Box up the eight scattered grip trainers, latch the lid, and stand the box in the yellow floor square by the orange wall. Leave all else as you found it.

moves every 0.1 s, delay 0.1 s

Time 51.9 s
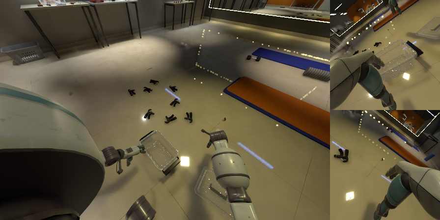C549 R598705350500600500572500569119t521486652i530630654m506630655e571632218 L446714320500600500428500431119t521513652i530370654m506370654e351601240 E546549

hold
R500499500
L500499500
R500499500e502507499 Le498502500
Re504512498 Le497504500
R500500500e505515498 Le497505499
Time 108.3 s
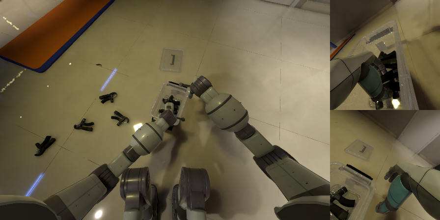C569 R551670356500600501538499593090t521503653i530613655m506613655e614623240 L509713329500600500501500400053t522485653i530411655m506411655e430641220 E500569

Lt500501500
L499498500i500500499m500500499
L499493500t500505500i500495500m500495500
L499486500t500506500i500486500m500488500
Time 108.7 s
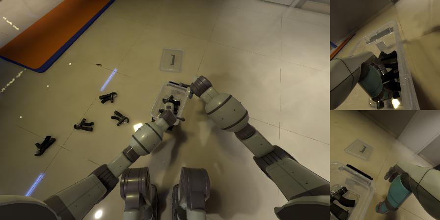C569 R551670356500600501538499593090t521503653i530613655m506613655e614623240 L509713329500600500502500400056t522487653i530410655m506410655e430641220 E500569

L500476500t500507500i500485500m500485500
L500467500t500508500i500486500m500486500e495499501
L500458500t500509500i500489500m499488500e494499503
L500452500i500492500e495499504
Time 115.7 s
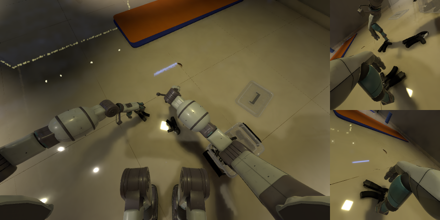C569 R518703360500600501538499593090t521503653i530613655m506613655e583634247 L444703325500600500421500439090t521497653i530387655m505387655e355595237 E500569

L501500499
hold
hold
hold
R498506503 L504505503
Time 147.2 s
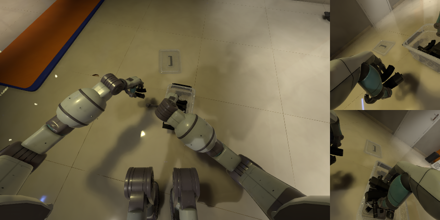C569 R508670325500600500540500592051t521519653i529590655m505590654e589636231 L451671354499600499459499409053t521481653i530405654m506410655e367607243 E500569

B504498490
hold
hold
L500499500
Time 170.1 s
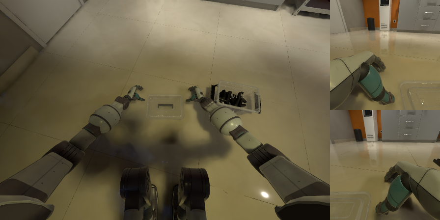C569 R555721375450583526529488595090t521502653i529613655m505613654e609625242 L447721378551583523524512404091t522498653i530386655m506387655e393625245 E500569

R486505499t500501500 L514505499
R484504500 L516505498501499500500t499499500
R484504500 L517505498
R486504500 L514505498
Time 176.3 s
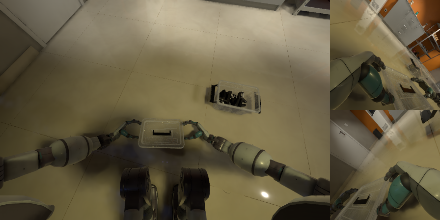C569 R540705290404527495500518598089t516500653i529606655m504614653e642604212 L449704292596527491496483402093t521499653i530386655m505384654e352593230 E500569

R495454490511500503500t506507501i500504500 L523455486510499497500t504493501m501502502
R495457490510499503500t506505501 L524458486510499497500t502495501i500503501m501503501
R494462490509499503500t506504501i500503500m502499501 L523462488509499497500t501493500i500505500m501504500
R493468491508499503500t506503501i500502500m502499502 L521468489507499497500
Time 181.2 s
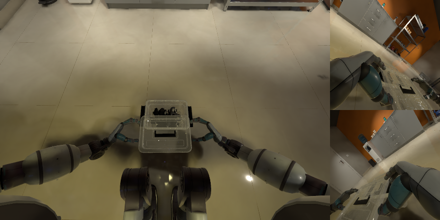C569 R546675284404528500498492600091t514500652i529612655m505612653e653587199 L455674284596528501499507400092t517500653i530389655m504386653e342580216 E500569

hold
hold
hold
R488498504 L514498504
R488499510 L514499510
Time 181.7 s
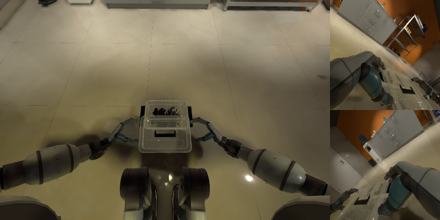C569 R546675284404528500498492600091t514500652i529612655m505612653e653587199 L455674284596528501499507400092t517500653i530389655m504386653e342580217 E500569

R488500517500500502500 L515500518501502498500
R488500522 L515501523
R489501529 L516500531
R489501534 L516501536
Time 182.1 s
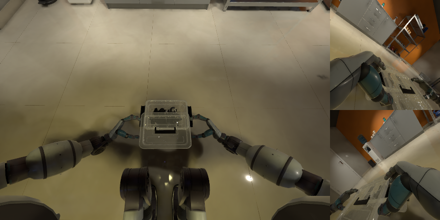C569 R546675291404527501498492600091t514500652i529612655m505611653e652590203 L456675291596527500498507400092t517500653i530389655m504386653e343582220 E500569

R489502537500500502500 L516501539500502498500
R489503536 L516502539
R489504533500500501500 L516504535501502499500
R489505529 L516506530
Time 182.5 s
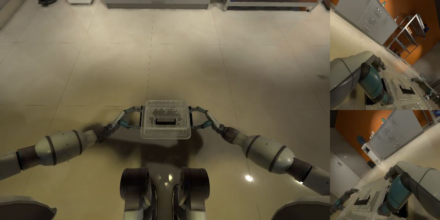C569 R547676306404527501499492600091t515500652i529612655m505611653e650594212 L456676307596527499497507400092t517500653i530389655m504386653e347586228 E500569

R488507523 L515506524
R488507519 L515506520
R487506514 L514506514
R487504510 L514505509
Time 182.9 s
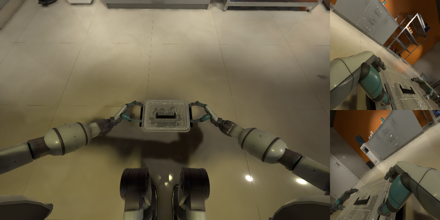C569 R547680317404527502499492600091t515500652i529612655m505612653e647597219 L457679318596527499497507400092t517500653i530389655m504386653e350590235 E500569

R487503504 L514502504
hold
hold
L514499498
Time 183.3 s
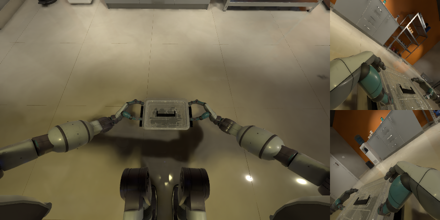C569 R547681320404528502499491600091t515500652i529612655m505612653e646599221 L457681321596528499497507400092t517500653i530389655m504386653e352591237 E500569

L514500498
R489503500 L514504500
R492507501 L514508501e509509509
R492510501 L513510500e510510509
R490510500 L512509500e510511505
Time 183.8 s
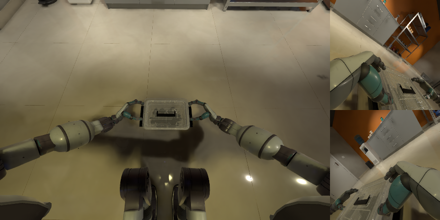C569 R548683320404528502499491600091t515501652i529612655m505612653e645600222 L457683322596528499497508400092t517500653i530389655m504386653e353592238 E500569

R489508502 L511506501
R488505502 L511503502
R487502499 L510502499t502496500i500499500m502500501
R487502495 L510501495
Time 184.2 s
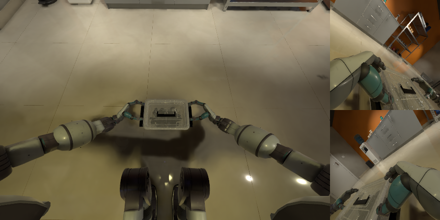C569 R548686321404527501499492600092t518499652i529612655m506610653e643601224 L457686322596527499497507400090t519499653i530389655m504389653e355594239 E500569

R489502493 L512501493t503497500m501498501
R491502493 L514501493
R492503498 L515500497i500499500
R492503502 L515501502
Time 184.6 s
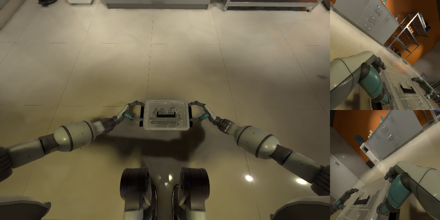C569 R548686320404527501499491600091t518501653i529612655m506612654e643601223 L457686321596527499497508400089t519497653i530388655m505387653e355595238 E500569

R490503505 L513501505t503499501
R487502505 L510501504
R487502501 L510502500
R489502496 L510502496
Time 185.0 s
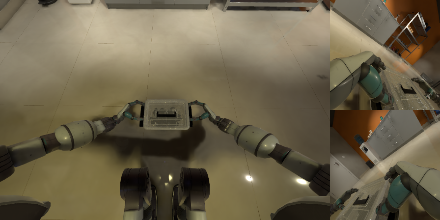C569 R548687322404527501499492600092t520498652i529612655m506610653e643602224 L458686323596527499497508400091t520500653i530388655m506389653e356595240 E500569

R494501495 L506500495
R500500497 L500499496
R511498498 L489498498t501499500
R522497499 L478497500
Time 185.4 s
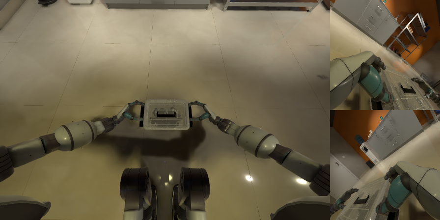C569 R549687320404527501498492600090t520502653i529612655m506613654e643602223 L457686322596527499497508400089t521497653i530388655m506387654e355595239 E500569

R529500497498501498500t501500500i500501500 L471499499498500503500t500501500i500499500
R528504495496502495500 L472504497496498506500
R521508493494503492500 L480508494495497508500
R513511493493504490500 L488511492494497510500
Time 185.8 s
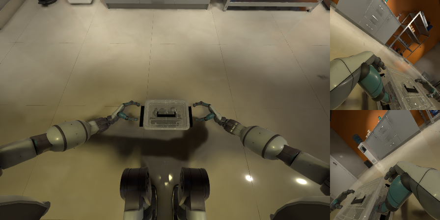C569 R559687319404530502500494600089t521503653i529613655m506613655e647597222 L447687321595530499497505400090t521497653i530387655m506387654e351590237 E500569

R507511493494503490500 L492511492494497510500
R507510494495503491500 L493510493495497509500
R505508495496502493500 L495508494496498507500
R504506495496502494500 L496505496496499506500
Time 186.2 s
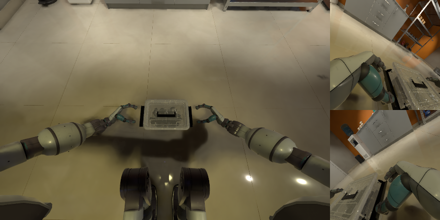C569 R563692317409542503504503600090t522503653i529613655m506613655e651592220 L442692318591542500502497400090t521498653i530387655m506387654e348586234 E500569

L497503498
R501501499
hold
hold
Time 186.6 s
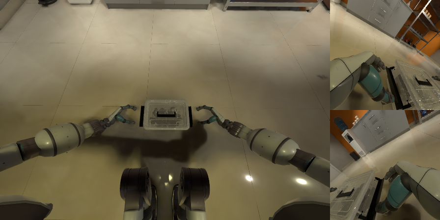C569 R565694315412547503507506600090t522503653i529613655m506613655e652591219 L441693317588547499503493400090t521498653i530387655m506387654e347585233 E500569

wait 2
R499506500 L501506500
R498513500 L502513500
R497521500 L503522500
R497526500 L503526500
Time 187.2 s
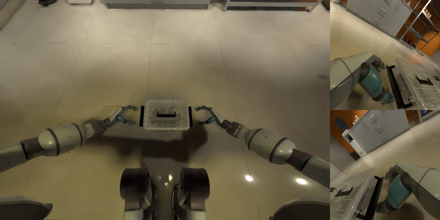C569 R564697315412547503506506600090t522503653i529613655m506613655e651592219 L442697317588547499503494400090t521498653i530387655m506387654e348587233 E500569

R493529500 L507528500
R489526501 L511526500
R482518501 L518518500
R476509500 L524509499
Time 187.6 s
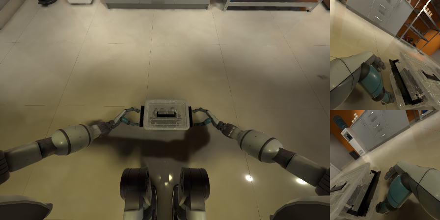C569 R561708316412547503506506600090t522503653i529613655m506613655e644600221 L445708317588547499503493400090t521498653i530387655m506387654e354595236 E500569

R476503500 L524503499e508511498
R481500500 L520500499e505507498
R490493500 L510493501e499500498
R499487500 L501487501e493492495
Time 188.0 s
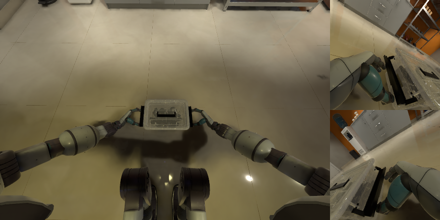C569 R552709315412547503506506600090t522503653i529613655m506613655e640605221 L454709317588547499503493400090t521498653i530387655m506387654e358599235 E500569

R505483500 L494483500e490488496
R506483500 L493484499e489487497
R506483500 L494483500e490488498
R506484500 L494483501e490488497
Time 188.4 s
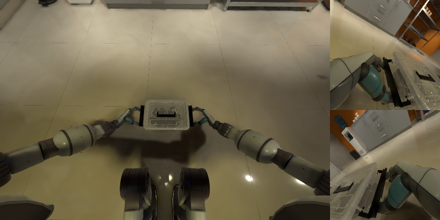C569 R553703316412547503506506600090t521503653i529613655m506613655e644601220 L453702317588547500503493400090t521498653i530387655m506387654e355596234 E500569

R505483500 L496483500e491488497
R501482500 L499483500e492490497
R498482500 L501483500e493491496
R495483500 L505483500e494493496
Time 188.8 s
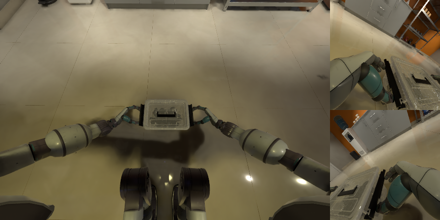C569 R555696316412547503507506600090t521503653i529613655m506613655e648596218 L451695317588547500503494400090t521497653i530387655m506387654e351591232 E500569

R492485500 L508485500e496495497
R490488500 L511488500e499499496
R488492500 L513492499e501502497
R488496500t502499501 L513495499e503505497
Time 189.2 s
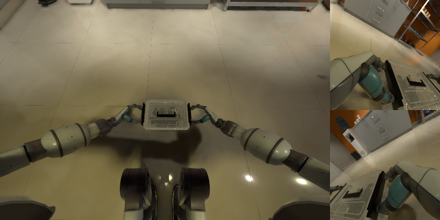C569 R551690316412547503506506600090t520503653i529613655m506613655e650594217 L454690317588547500503493400090t521497653i530387655m506387654e349589230 E500569

R490499500t503500501 L510498499e503505499
Rt505500501 Lt503500500i502501500e503505499
Rt507500501i502501500 L509500500501500499500t504500500i503501500
Rt505501500i502499500m500499500 Lt505500500
